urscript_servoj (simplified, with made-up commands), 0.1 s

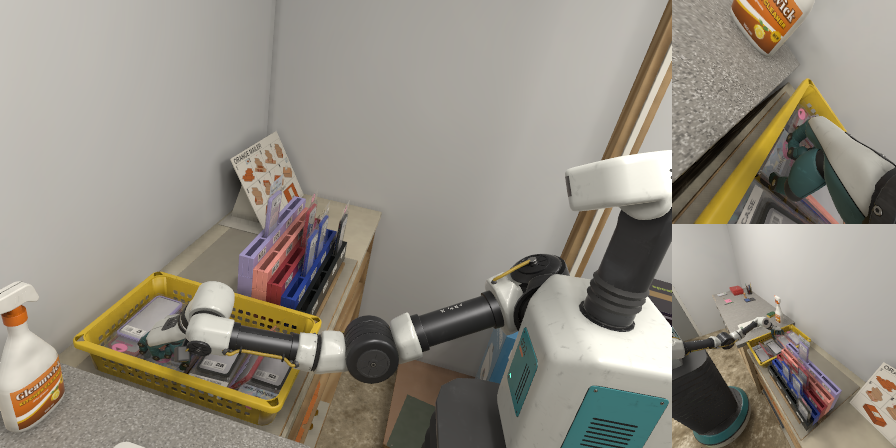R joints 58 -14 40 -24 -63 9, 713 -121 900, -2 -18 -98, 100 2 -2, 39, tips 16 20 123, 21 42 63, 4 107 126, -10 38 59, -21 38 54. Torso joints 341. Base. Camera 339 554 1650, 9 -89 -45, -98 -16 13
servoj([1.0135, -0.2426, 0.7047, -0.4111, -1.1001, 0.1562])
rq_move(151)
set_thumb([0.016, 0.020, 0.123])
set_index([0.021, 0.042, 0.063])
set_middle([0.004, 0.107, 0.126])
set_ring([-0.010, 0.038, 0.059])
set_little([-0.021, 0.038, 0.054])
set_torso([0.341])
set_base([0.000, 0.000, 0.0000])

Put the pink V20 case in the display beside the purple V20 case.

servoj([1.0148, -0.2429, 0.7089, -0.4094, -1.1074, 0.1539])
rq_move(190)
set_thumb([0.016, 0.028, 0.122])
set_index([0.021, 0.043, 0.063])
set_middle([0.004, 0.099, 0.127])
set_little([-0.021, 0.037, 0.054])
set_base([0.000, 0.000, 0.0001])
